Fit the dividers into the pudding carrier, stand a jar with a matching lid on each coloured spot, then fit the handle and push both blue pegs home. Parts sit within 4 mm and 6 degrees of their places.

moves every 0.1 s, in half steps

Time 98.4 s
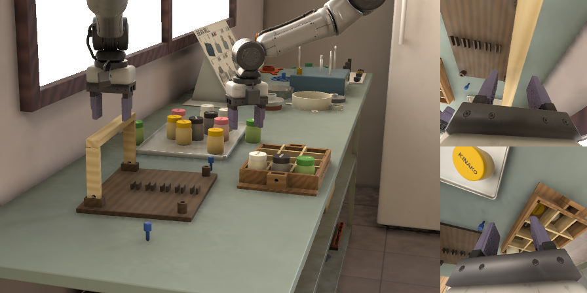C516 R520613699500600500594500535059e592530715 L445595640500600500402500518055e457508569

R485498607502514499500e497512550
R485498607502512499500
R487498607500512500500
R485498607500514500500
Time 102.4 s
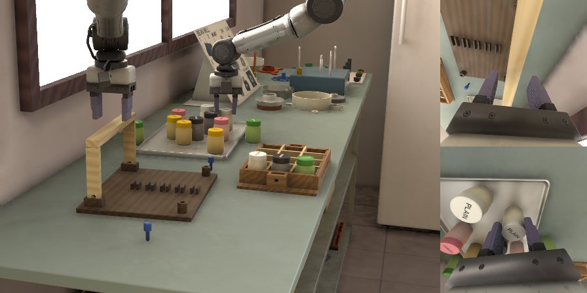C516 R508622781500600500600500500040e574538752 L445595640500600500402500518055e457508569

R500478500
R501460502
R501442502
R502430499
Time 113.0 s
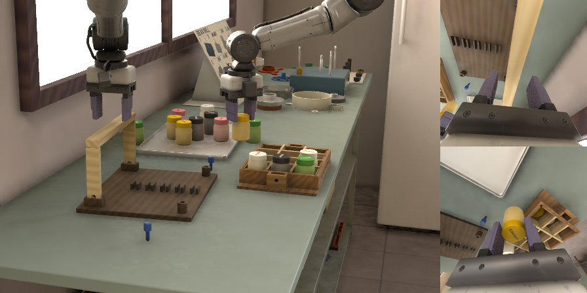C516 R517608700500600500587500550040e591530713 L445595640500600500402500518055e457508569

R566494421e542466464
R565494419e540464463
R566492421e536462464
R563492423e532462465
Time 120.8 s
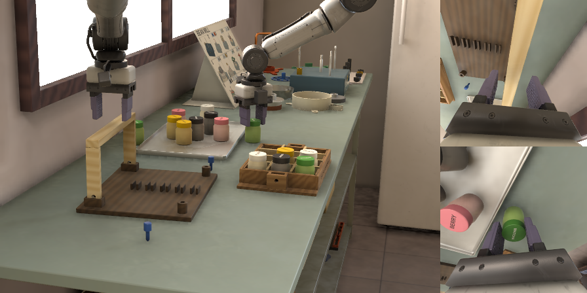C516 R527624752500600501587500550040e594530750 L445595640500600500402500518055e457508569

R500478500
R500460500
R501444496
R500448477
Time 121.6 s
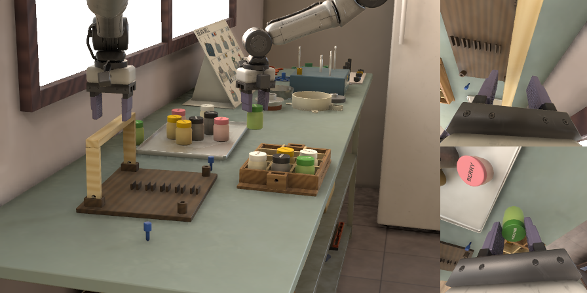C516 R527610737500600501587500550040e600527743 L445595640500600500402500518055e457508569

R501494394
R500494392
R501494394
R501492394
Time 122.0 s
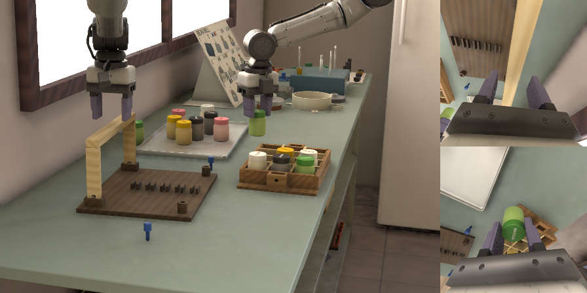C516 R528609712500600501587500550040e600527728 L445595640500600500402500518055e457508569

R501492394498500501500e494494438
R503492394e490492440
R502492396e489490437
R502492398e487490435
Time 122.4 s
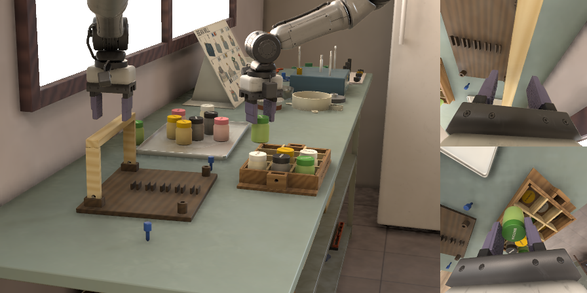C516 R528607689500600500587500550040e599525714 L445595640500600500402500518055e457508569

R500494405e484490440
R500502423e484492455
R502510444
R501516471
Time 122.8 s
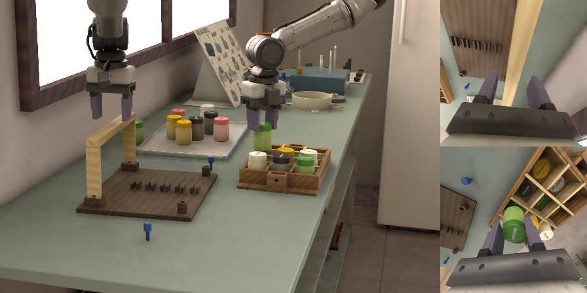C516 R529608675500600500587500550040e596524703 L445595640500600500402500518055e457508569

R499518490
R500514500
hold
hold
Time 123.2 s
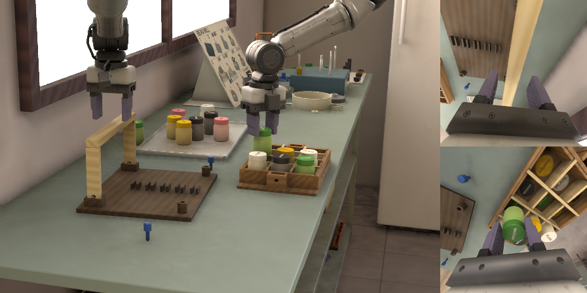C516 R529611673500600500587500550040e594524703 L445595640500600500402500518055e457508569

hold
R500508500
R501518498
R501528498
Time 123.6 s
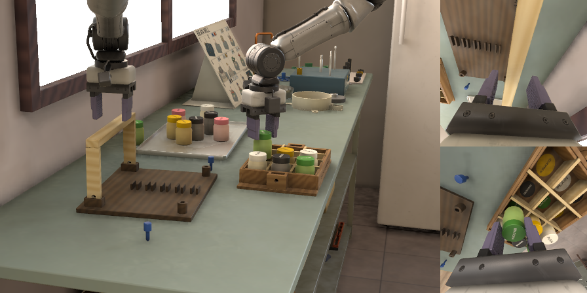C516 R529613673500600500587500550040e593525703 L445595640500600500402500518055e457508569

R500536500
R498536501
R500528500
R502520499
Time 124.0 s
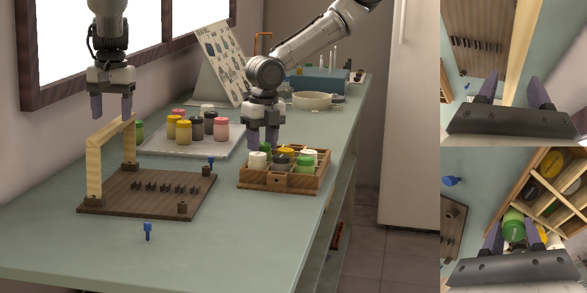C516 R529620673500600500587500550040e590527703 L445595640500600500402500518055e457508569

R500514500
R498506501
hold
hold
R502500501501500498510
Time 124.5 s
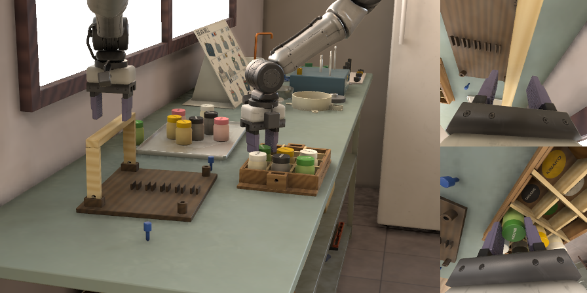C516 R529622673500600500587500550040e588528703 L445595640500600500402500518055e457508569

hold
R500500500500500500500
hold
hold
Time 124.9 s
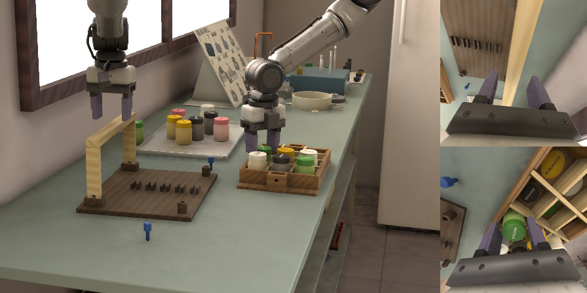C516 R529622673500600500587500550049e588528703 L445595640500600500402500518055e457508569

hold
R500498500
R500490500
R498480501500500500509
R494468508500502500500
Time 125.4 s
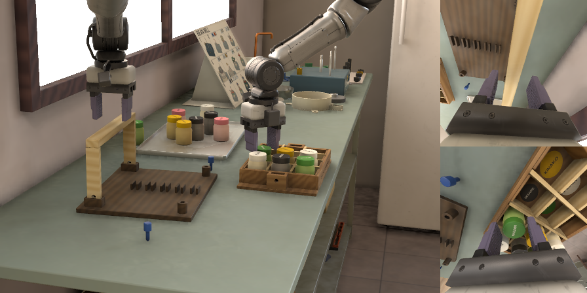C516 R529619673500600500587500550050e590527702 L445595640500600500402500518055e457508569

R485462521500506500500e515496509
R470472543500512500500e504506515
R454488562500518500500e488514516
R443496575500522500500e477518516
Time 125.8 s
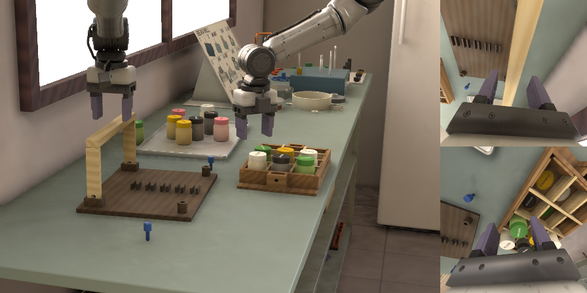C516 R523614682500600500591500542059e590528705 L445595640500600500402500518055e457508569

R439496582500524500500e470520518
R438496587500526500500e466522519
R438496587500526500500e462524520
R438498585502526499500e458524521
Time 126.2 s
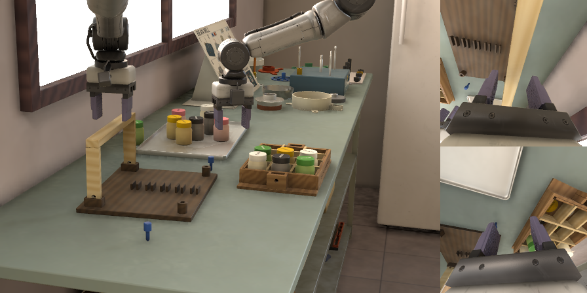C516 R510613700501600500597500525059e583532709 L445595640500600500402500518055e457508569

R438498585502524499500
R438496585500524500500
R440496584501526502500
R440496584501526502500
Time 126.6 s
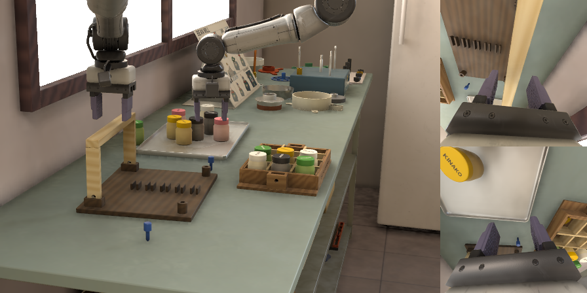C516 R496612718500600500600500506059e572537713 L445595640500600500402500518055e457508569

R440498584500524500500
R441498582500524500500e441518534
R447498574502522499500
R461504556502516499500
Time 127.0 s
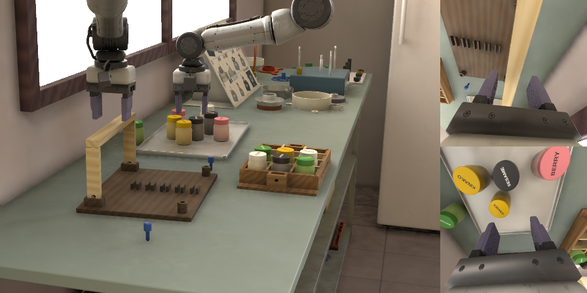C516 R484612735500600500599500488059e560541720 L445595640500600500402500518055e457508569

R471512539500512500500
R485520521
R494520508
R500514500
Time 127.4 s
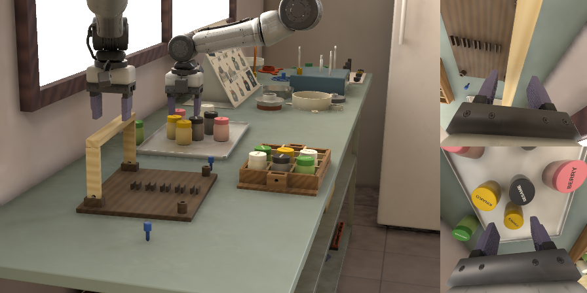C516 R479615741501600500599500483059e554542722 L445595640500600500402500518055e457508569

hold
hold
hold
hold
R500506500
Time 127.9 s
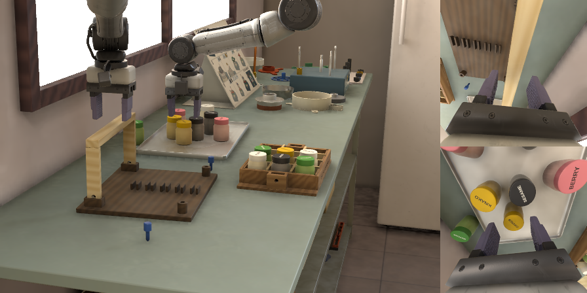C516 R479616740500600500599500483059e554542722 L445595640500600500402500518055e457508569

R500514500
R500524500
R500530500
R498526501
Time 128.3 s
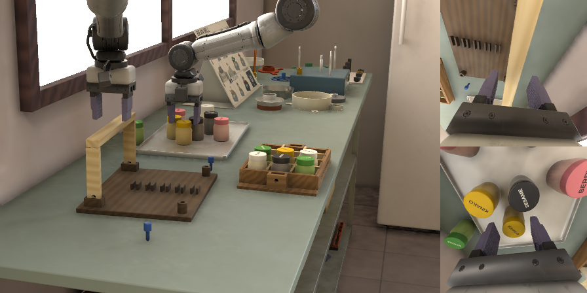C516 R479621741500600500599500483059e552542723 L445595640500600500402500518055e457508569

R498518501
hold
hold
R500500500
R500500500500502500475
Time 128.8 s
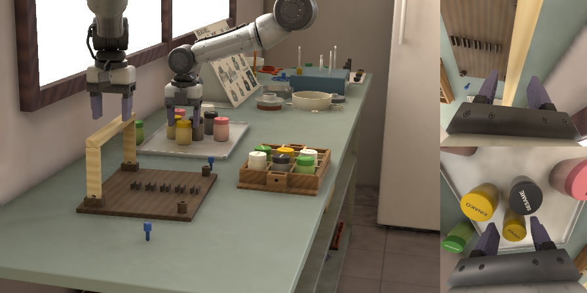C516 R479623741500600500599500483059e551542723 L445595640500600500402500518055e457508569

hold
R500500500500500500500
hold
hold
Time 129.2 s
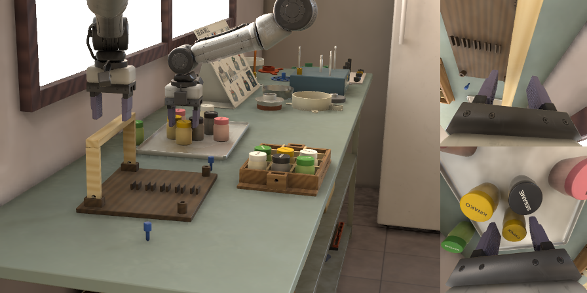C516 R479623740500600500598500482051e551542723 L445595640500600500402500518055e457508569

hold
hold
hold
R500494500
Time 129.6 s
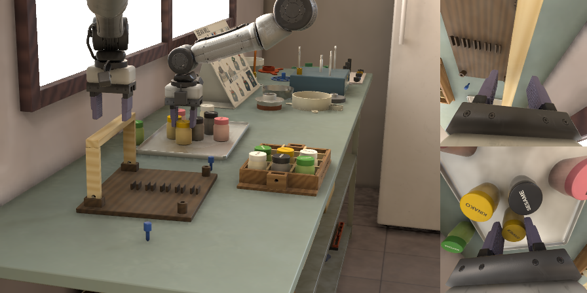C516 R479623741500600500598500482040e551542723 L445595640500600500402500518055e457508569

R500484500
R507472496500498500490
R517460487500496500500
R538462471500492500500e552494484
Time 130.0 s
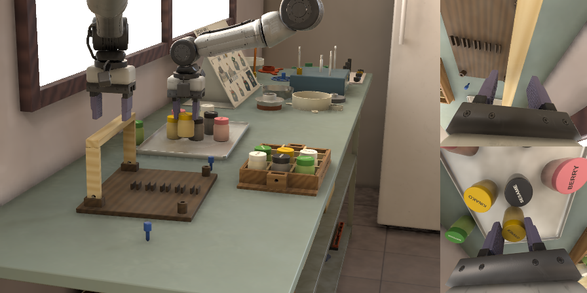C516 R482616739500600500599500484040e555542722 L445595640500600500402500518055e457508569

R558474454500486500500e570488482
R577484440500480500500e581484477
R584488434500478500500e586478473
R585488432500478500500e585474476
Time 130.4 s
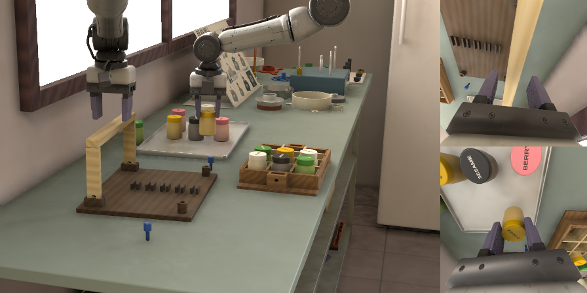C516 R498613726500600500600500499040e572538717 L445595640500600500402500518055e457508569

R588488433500478500500e584468480
R586488434500478500500e580466483
R586490434499478498500e576464484
R585490432499478498500e571460485
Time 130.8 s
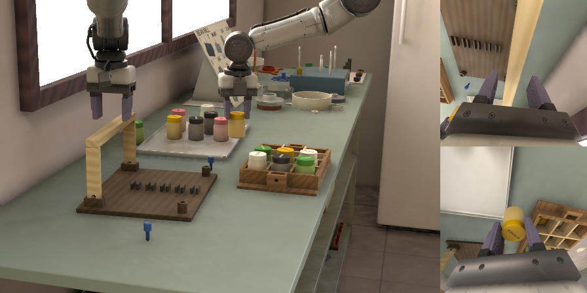C516 R515610714500600501599500514040e589531713 L445595640500600500402500518055e457508569

R585488432500478500500e569456488
R588486433500478500500e568454490
R588488433500480500500e562456492
R586488434498480501500
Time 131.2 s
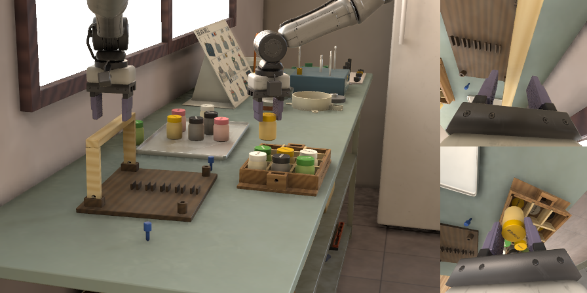C516 R536607697500600501595500531040e604521711 L445595640500600500402500518055e457508569

R585488432498478501500
R584488434499478498500
R581488437499480498500
R567498447500484500500e528470497
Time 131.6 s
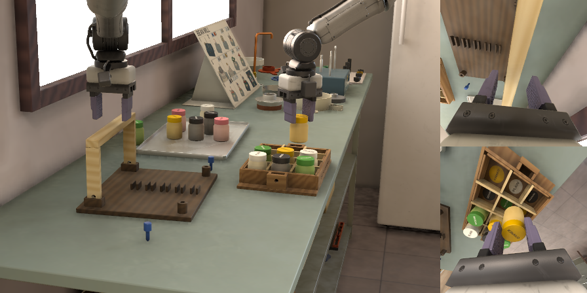C516 R554605684500600500589500545040e614511709 L445595640500600500402500518055e457508569

R552514461500488500500
R531524477500492500500
R512526491
R499518498
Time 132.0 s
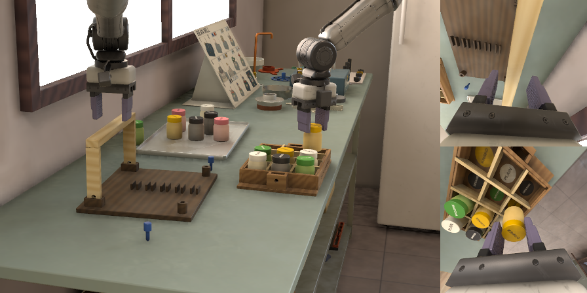C516 R559610680500600500587500550040e615510708 L445595640500600500402500518055e457508569

R499508502
hold
hold
hold
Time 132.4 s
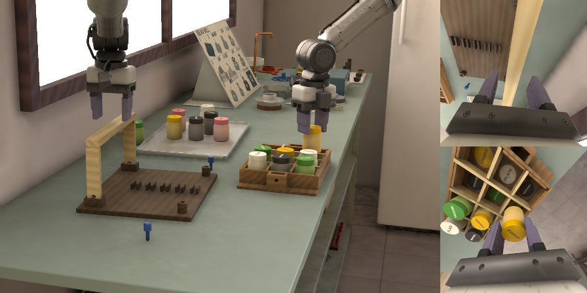C516 R559610680500600500587500550040e614511708 L445595640500600500402500518055e457508569

R499508498
R501518498
R500532500
R500540500
